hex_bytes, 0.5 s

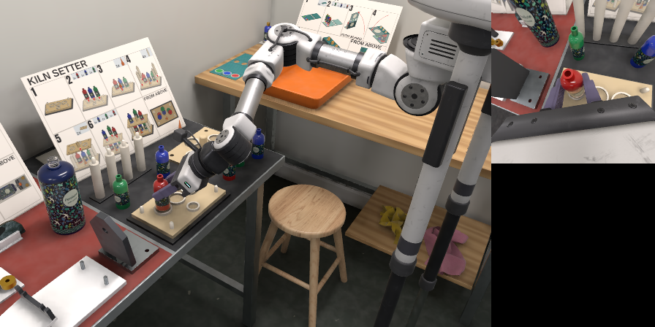R -183 680 871, -76 64 11, 14 0 99, 34. Camera 1564, 1 57 82, 100 -3 0

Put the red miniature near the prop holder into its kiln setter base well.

7987FE85C800800800FFF
